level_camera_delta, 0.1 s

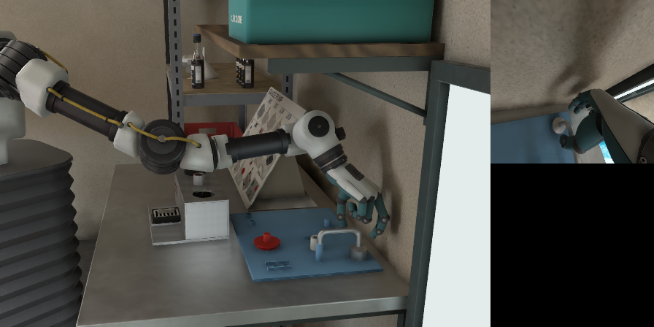R 237 437 996, 0 100 0, 86 0 -51, 51, tips 15 14 125, 23 80 125, 6 80 125, -10 40 66, -22 39 60. Base. Camera 517, 0 29 96, 100 0 0

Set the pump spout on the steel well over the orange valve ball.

R500528501500500500501t500500500i500500500m500499500r500500499l500500500 B500500500
